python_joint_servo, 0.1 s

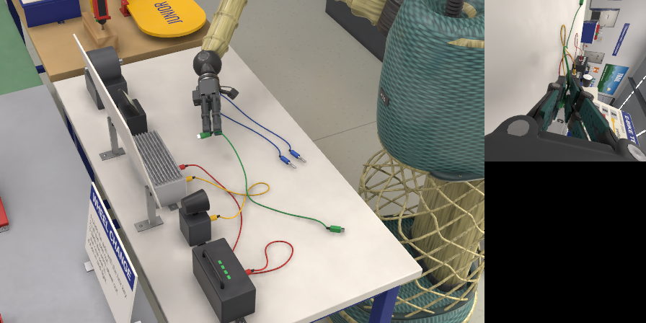R joints 103 55 58 115 5 -23 -7, 686 -55 81, 13 95 -30, 18 27 95, 10. Torso joints 575. Camera 966 1433 1313, -18 -72 -67, -97 23 2
arm.servo_j([1.805, 0.963, 1.021, 2.004, 0.091, -0.409, -0.117])
arm.gripper.move(0.010)
torso.move(0.575)

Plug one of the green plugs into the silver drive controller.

arm.servo_j([1.675, 0.946, 1.111, 1.838, 0.135, -0.641, -0.308])
arm.gripper.move(0.006)
torso.move(0.573)
